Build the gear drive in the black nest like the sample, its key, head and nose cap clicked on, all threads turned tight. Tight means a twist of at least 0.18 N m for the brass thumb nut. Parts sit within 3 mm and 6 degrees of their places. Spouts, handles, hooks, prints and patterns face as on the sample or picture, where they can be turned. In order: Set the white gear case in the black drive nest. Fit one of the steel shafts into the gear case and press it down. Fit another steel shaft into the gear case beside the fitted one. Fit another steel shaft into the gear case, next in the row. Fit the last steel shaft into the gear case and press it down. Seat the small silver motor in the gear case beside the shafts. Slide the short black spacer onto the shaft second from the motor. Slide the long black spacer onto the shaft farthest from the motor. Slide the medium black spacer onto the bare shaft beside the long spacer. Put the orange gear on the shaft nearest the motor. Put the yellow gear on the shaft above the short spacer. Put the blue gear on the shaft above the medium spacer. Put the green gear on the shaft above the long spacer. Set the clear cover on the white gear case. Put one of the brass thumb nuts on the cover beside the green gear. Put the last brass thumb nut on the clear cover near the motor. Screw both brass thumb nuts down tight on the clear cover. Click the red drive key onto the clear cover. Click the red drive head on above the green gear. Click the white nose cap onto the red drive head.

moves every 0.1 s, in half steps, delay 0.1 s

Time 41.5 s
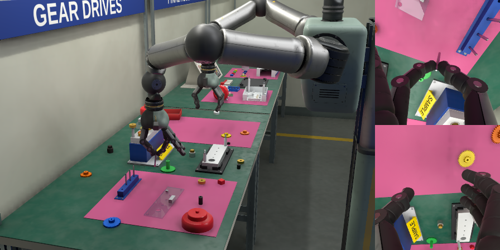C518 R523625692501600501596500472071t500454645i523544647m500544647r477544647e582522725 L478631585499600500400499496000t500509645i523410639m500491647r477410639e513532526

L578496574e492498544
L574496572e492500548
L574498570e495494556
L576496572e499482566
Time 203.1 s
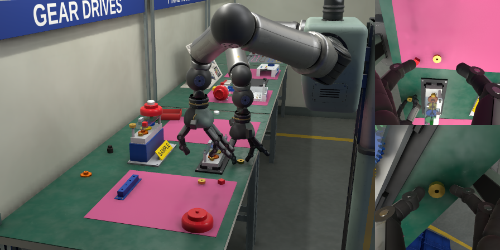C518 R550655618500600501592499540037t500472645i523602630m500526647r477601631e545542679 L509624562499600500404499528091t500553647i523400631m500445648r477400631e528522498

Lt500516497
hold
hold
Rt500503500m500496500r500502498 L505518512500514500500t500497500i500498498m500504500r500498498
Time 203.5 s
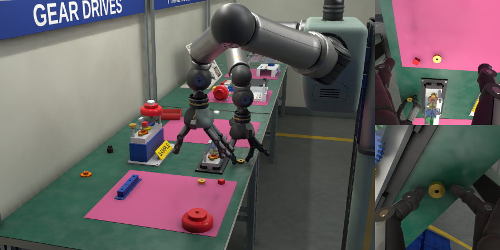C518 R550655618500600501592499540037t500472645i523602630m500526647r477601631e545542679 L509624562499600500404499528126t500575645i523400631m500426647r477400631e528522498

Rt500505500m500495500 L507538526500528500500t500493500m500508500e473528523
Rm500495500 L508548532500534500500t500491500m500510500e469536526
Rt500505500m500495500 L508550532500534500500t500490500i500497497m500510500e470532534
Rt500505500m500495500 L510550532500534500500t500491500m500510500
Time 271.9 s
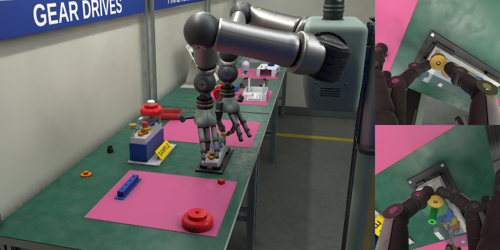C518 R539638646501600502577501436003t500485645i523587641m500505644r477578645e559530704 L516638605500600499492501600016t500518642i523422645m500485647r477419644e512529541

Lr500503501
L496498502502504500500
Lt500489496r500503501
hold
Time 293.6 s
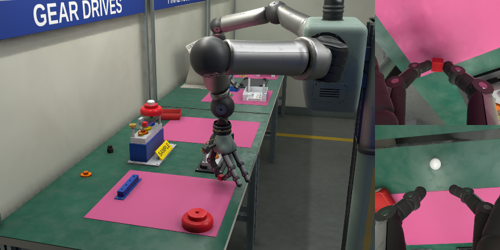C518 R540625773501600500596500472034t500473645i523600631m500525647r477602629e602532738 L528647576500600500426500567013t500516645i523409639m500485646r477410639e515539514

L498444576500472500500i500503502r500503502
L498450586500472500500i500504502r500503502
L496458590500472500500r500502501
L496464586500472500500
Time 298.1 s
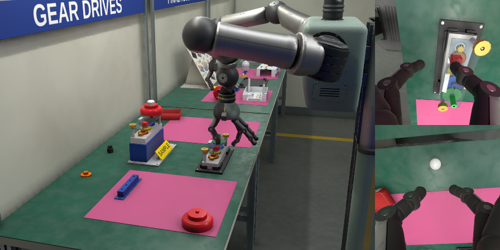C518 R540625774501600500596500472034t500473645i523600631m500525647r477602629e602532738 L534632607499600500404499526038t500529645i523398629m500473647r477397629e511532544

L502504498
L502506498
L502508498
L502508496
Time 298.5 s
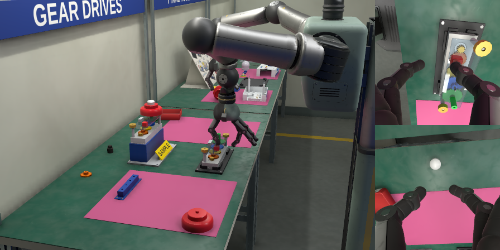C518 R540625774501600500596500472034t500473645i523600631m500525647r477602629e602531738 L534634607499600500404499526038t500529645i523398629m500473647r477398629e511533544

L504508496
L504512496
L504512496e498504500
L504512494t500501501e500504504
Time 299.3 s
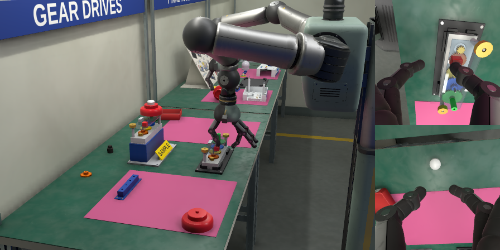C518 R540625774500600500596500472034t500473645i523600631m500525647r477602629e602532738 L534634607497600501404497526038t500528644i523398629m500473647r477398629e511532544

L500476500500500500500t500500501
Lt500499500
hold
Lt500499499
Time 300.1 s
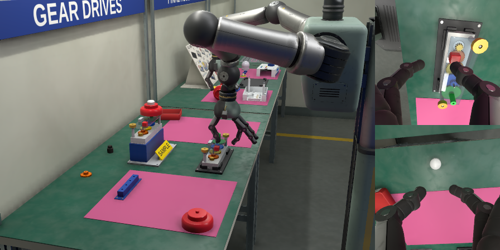C518 R540625773501600500596500472034t500473645i523600631m500525647r477602629e602532738 L534631607498600501404498526044t500531646i523400631m500470648r477400631e512529544

Lt500537499i500524514m500462498r500524514
Lt500530495m500475496
Lm500486497
Lt500510497i500504502
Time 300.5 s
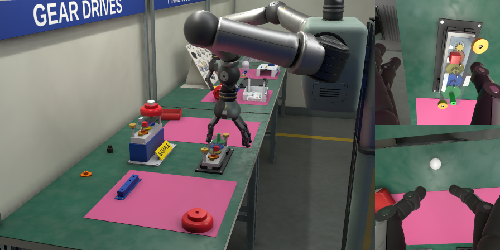C518 R540625774500600500596500472034t500473645i523600631m500525647r477602629e602532738 L534631607498600501404497526121t500569647i523423645m500431648r477424646e512529544

Lt500504499m500496499
hold
L500498494t500498500i500502500m500501500r500502500
L493502470t500495500i500506500m500505500r500506500
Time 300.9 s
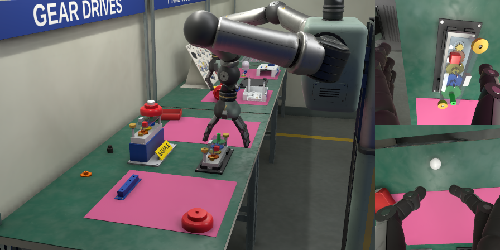C518 R540625774501600500596500472034t500473645i523600631m500525647r477602629e602532738 L534631607498600501404497526126t500575645i523426646m500426647r477425647e512529544

L485506441t500492500i500509500m500509500r500509500
L480508415t500490500i500510500m500510500r500510500
L475508397t500493501i500501500m500501500r500501500e517506393
L471510391500500498500t500485503i500507502m500506502r500507502e526508385
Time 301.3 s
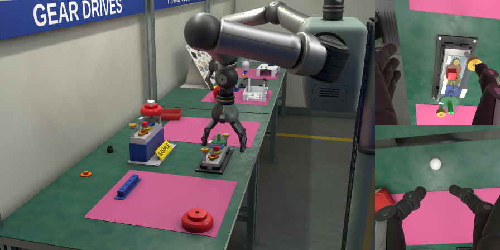C518 R540625773501600500596499472034t500473645i523600631m500525647r477602629e602532738 L530632593498600501404498526112t500566646i523436647m500436647r477436647e514530525

L471510391t500503499i500502500m500502500r500502500e536512384
L473510393t500501498i500503499m500503499e544516386
L473510393t500502498i500501499m500501499r500501499e553518389
L471510393t500496500i500501500r500501500
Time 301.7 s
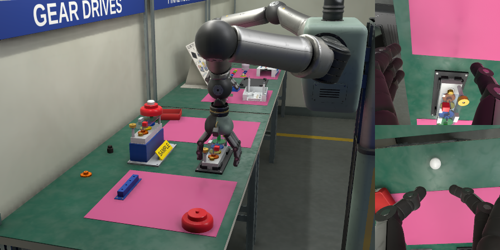C518 R540625773501600500596500472034t500473645i523600631m500525647r477602629e602532738 L523635569499600501404498526107t500563646i523439647m500439647r477439647e524533499

L471512393t500478501i500511501m500511501r500511501
L471510393t500499500i500501500m500501500r500501500
L471510393500502500500t500491500i500505500m500505500r500504500
L471510393t500509498i500495499m500496499r500495499
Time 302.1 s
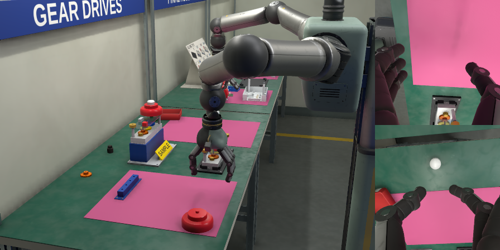C518 R540625773500600500596500472034t500473645i523600631m500525647r477602629e602532738 L516637546499600501404499527092t500554646i523444647m500444647r477444648e540540478

L471510393498500500500e566524449
L473510395e558520461
L473510403
L478508417t500502500
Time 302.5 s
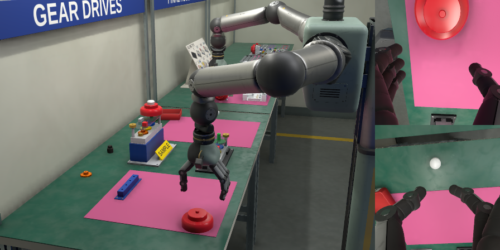C518 R540625773501600500596500472034t500473645i523600631m500525647r477602629e602532738 L510640523500600501404500527101t500560645i523441647m500441647r477440647e555546467

L483506437
L490502466
L498498490
hold
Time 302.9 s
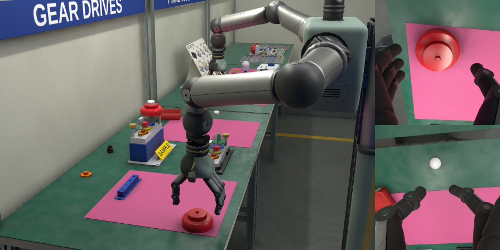C518 R540625773501600500596500472034t500473645i523600631m500525647r477602629e602532738 L507641511500600501404499527103t500561645i523440646m500441647r477440647e559549465

L502498500
L502502500
L502516500500502500500
L502530500
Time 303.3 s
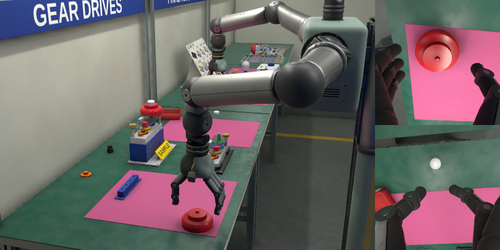C518 R540625773501600500596500472034t500473645i523600631m500525647r477602629e602532738 L507642512499600500404499527103t500562645i523440646m500441647r477440647e559549465

L502538500
L502536500
L504534500
L504528500500500500500e488508505
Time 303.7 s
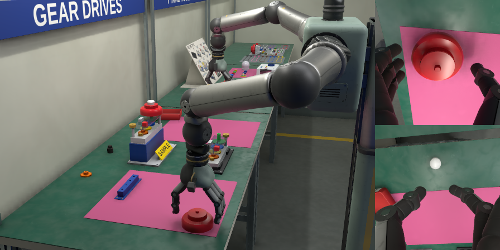C518 R540625773501600500596500472034t500473645i523600631m500525647r477602629e602532738 L507650512500600500404500528103t500562645i523440646m500441647r477440647e556549466

L502516498e490508502
Le494502502
hold
hold
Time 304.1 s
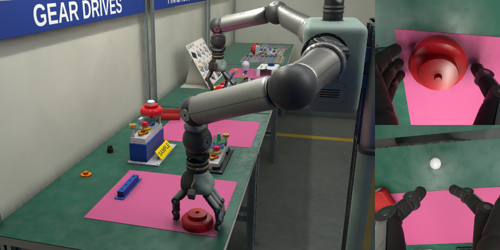C518 R540625773501600500596500472034t500473645i523600631m500525647r477602629e602532738 L507653511500600500404500528103t500562645i523440646m500441647r477440647e556550467

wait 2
L502498500
L502498502
hold
L502498500
hold
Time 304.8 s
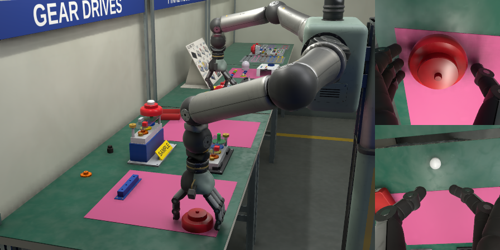C518 R540625773501600500596500472034t500473645i523600631m500525647r477602629e602532738 L507653512500600500404500528103t500562645i523440646m500441647r477440647e556550467

hold
R502524502t500497500m500503500e492524502 Lt500496500i500504500m500504500r500503500
R500552504e490542504 Lt500494500i500505500m500505500r500504500
R502572506t500497500e484550503 Li500505500m500505500r500504500
R498578508e482552501 Li500506500m500505500r500504500
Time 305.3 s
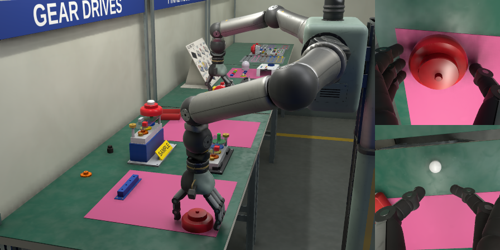C518 R540635774501600500596499472039t500471645i523600631m500528647r477602629e600539738 L507653512500600500404500528095t500557645i523445646m500445647r477443647e556550467

R500570506e484548501 Li500506500m500505500r500504500
R502554502e486538497 Lt500498500i500506500m500505500r500505500e496502502
R502528500 Lt500497500i500506500m500505500r500505500
Lt500496500i500505500m500505500r500505500
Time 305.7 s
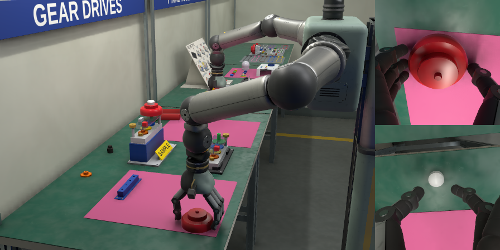C518 R540648775501600500596499472040t500470645i523600631m500528647r477602629e598547738 L507653512500600500404500528088t500555645i523451646m500450646r477448647e556551467

Lt500496500i500506500m500505500r500505500
R502498500 Lt500501500i500505500m500501500r500505500
Li500505500r500505500
Li500501500r500505500
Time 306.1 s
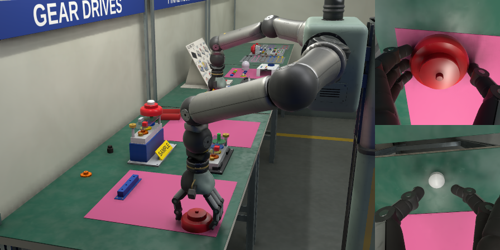C518 R540648775501600500596499472040t500470645i523600631m500528647r477602629e598547738 L507653512500600500404500528087t500555645i523456646m500451646r477454647e556551467

Lr500505500
Lr500505500
Lr500505500
Lr500505500
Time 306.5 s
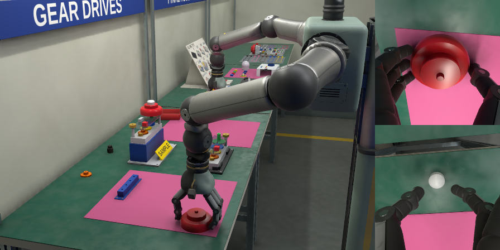C518 R540648775501600500596499472040t500470645i523600631m500528647r477602629e598547738 L507653512500600500404500528087t500556645i523456646m500451646r477459647e556551467

Lt500494500r500501500
L502498500t500478499i500508500m500509500r500507499
L502492500t500463496i500516499m500517500r500515498
L502482502t500454490i500523497m500523498r500523496
L505472514502500500500i500524497m500524498r500524496
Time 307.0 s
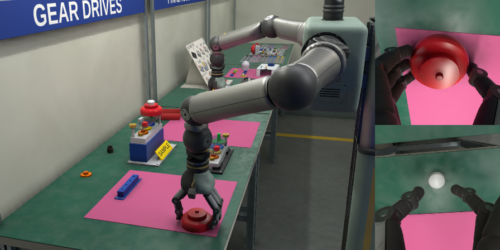C518 R540648775501600500596499472040t500470645i523600631m500528647r477602629e598547738 L507652512500600500404500528081t500552645i523457647m500452647r477459647e556550466

L510464534504500498500t500456490i500525496m500525497r500526495
L513464563506500498500
L516470589
L521476599504500498500
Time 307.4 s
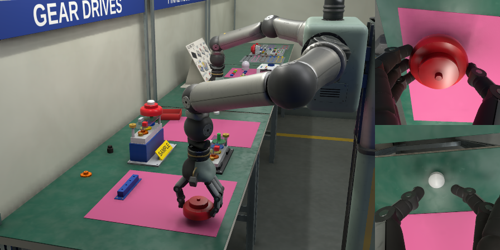C518 R540647775501600500596500472040t500470645i523600631m500528647r477602629e598547738 L509645522501600503404500528081t500551645i523457646m500452647r477459647e552548469

L521478605506500498500
L521480603506500498500e436478547
L521480603506500498500e435476553
L521480603506500500500e435478563
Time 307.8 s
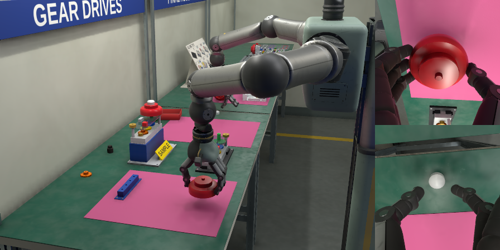C518 R540648776501600500596499472040t500470645i523600631m500528647r477602629e598547738 L513640545502600506404500528081t500551645i523457646m500452647r477459647e538544480

L521480603506500498500e437482567
L521480603506500498500e440484573
L521480603508500500500e446484577
L521480601508500500500
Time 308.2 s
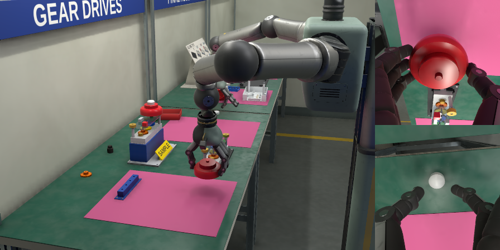C518 R540648776501600500596499472040t500470645i523600631m500528647r477602629e598547738 L517636569503599510404500528081t500551645i523457646m500452647r477459647e525539496

L521480601506500498500
L519480601506500498500
L519480603506500498500
L521480603506500498500e469488592
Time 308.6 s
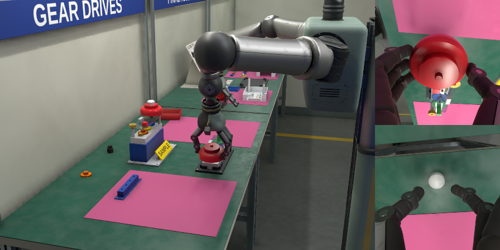C518 R540648776501600500596499472040t500470645i523600631m500528647r477602629e598547738 L522632592504599514404500527081t500551645i523457646m500452647r477459647e515538515

L521478603506500500500e475486593
L519478601506500500500e483488593
L519480601506500500500
L519482597506500500500
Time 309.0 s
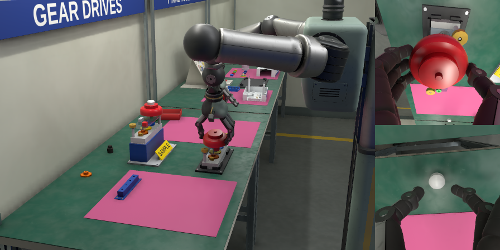C518 R540648776501600500596499472040t500470645i523600631m500528647r477602629e598547738 L526628616505598518404500527081t500551645i523457646m500452647r477459647e511535536

L519488591508500498500
L515504567508500498500
L510518542506500500500
L505516518
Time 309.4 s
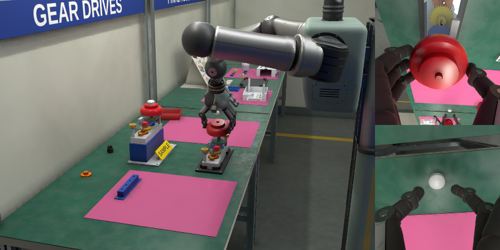C518 R540648776501600500596499472040t500470645i523600631m500528647r477602629e598547738 L530627634506597522404500527081t500551645i523457646m500452647r477459647e511537549

R502496496
L502498498502500500500
hold
hold
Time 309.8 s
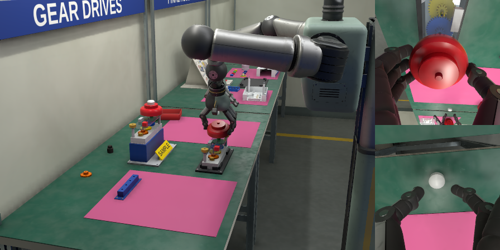C518 R540648776501600500596499472040t500470645i523600631m500528647r477602629e598547738 L530629635506597523404500527081t500551645i523457646m500452647r477459647e510538549

L500504496
L502508496
L502508498
L502506500
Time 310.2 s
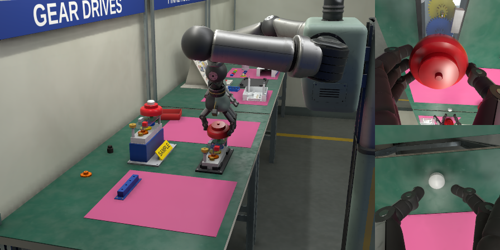C518 R540648776501600500596499472040t500470645i523600631m500528647r477602629e598547738 L530630635506597523404500527081t500551645i523457646m500452647r477459647e510539549

L502502502
L504500506
L504500506
L504500506498500500500
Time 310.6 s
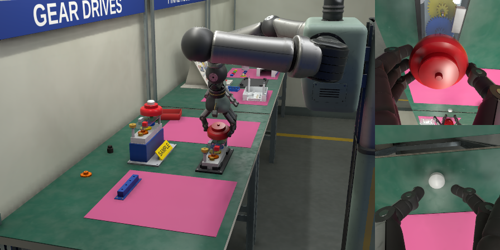C518 R540648776501600500596499472040t500470645i523600631m500528647r477602629e598547738 L530631636506597523404500527081t500551645i523457646m500452647r477459647e510540551

L504500508486500505500
L504498508474500507500
L504500506472500507500e520470583
L504502504474500507500e526464579
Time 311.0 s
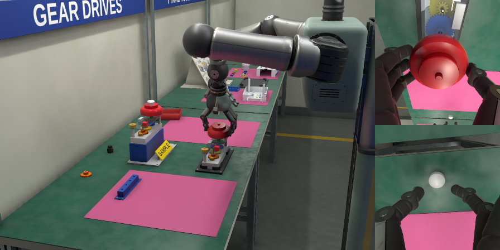C518 R540648775501600500596499472040t500470645i523600631m500528647r477602629e598547738 L531631638503599511404500527081t500551645i523457646m500452646r477459647e513535564

L502504498484500505500
L500506494492500504500e513482529
L500506492496500502500
hold
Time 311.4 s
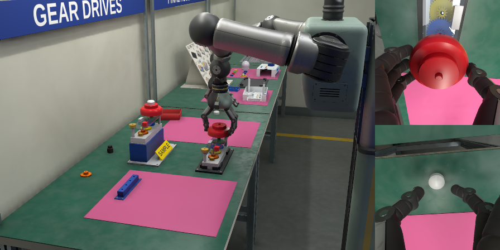C518 R540648776501600500596500472040t500470645i523600631m500528647r477602629e598547738 L531631638499600500404499527081t500551645i523457646m500452646r477459647e516530572

hold
hold
L502508494
L502512494
L502516492
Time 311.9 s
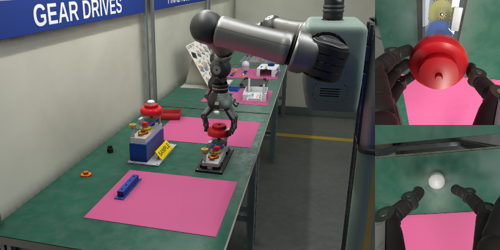C518 R540648776501600500596500472040t500470645i523600631m500528647r477602629e598547738 L531632638499600500404499527081t500551644i523457646m500453646r477459647e516530572

L502520492
L504522492
L504524492t500455490i500523497m500524498r500523496
hold
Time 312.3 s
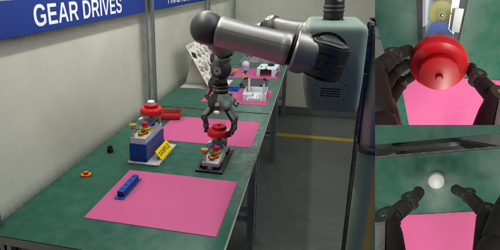C518 R540648776501600500596500472040t500470645i523600631m500528647r477602629e598547738 L531633637499600500404499527081t500551644i523458646m500453646r477460646e516531572

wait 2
L504520492
L503524490
L503524490
hold
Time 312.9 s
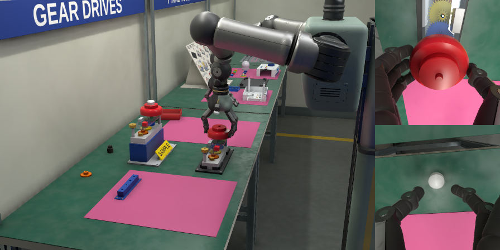C518 R540647776500600500596500472040t500470645i523600631m500528647r477602629e598547738 L531633637499600501404499527081t500551644i523458646m500453646r477460646e516531571

hold
L502518492t500476498i500512499m500512500r500512499
L502512494t500501500i500501500m500500501r500501500
L500506496i500499500m500499500r500499500
L498502498
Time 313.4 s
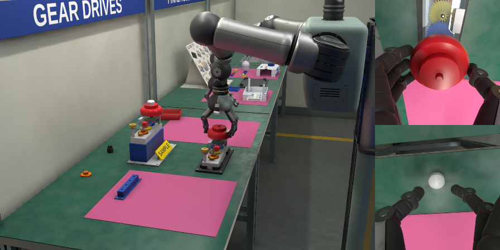C518 R540648776501600500596499472040t500470645i523600631m500528647r477602629e598547738 L531633637499600500404499528084t500554644i523456646m500452647r477459646e516531572

L500498498t500499500i500499500m500499500r500499500
L500496498t500500501i500499500r500499500
Lt500504500i500495500m500496500r500495500
Lt500507500i500489500m500493500r500487500
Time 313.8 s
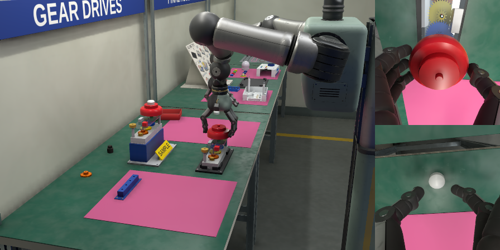C518 R540648776501600500596499472040t500470645i523600631m500528647r477602629e598547738 L530633637500600500404500528087t500555644i523454646m500450647r477456646e516531572

Lt500508500i500486500m500490500r500484500
Lt500507501i500489500m500491500r500487500
Lt500503501m500495500
Lm500499500
